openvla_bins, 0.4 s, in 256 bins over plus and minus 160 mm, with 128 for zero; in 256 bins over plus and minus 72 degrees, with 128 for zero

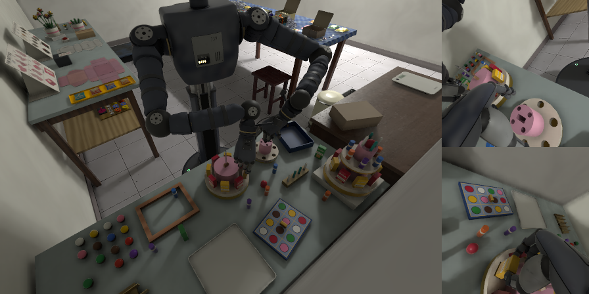R 101 77 792, -2 62 78, -11 78 -62, 16, tips 15 25 124, 15 67 125, 7 45 63, -11 42 56, -22 42 51. L 204 -36 907, 5 69 73, 98 -19 11, 96, tips 15 12 123, 24 -106 124, 6 -106 125, -10 -40 66, -22 -39 60. Base. Camera 740, -5 -69 -73

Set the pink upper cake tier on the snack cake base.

127 131 130 124 133 124 2 128 128 128 128 128 128 128 128 128 128 128 128 128 128 128 128 128 128 128 128 128 255 128 128 128 128 128 128 128 128 128 128 128 128 128 128 128 128 128 128
